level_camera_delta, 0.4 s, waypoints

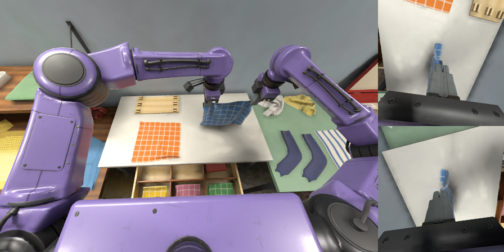R 288 418 386, -1 99 15, 3 15 -99, 2. L 81 419 378, -1 99 16, -4 -16 99, 2. Base. Camera 751, 0 85 53, 100 0 0

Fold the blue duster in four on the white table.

R502545459489500500498 L502545459489500499498 B501500500
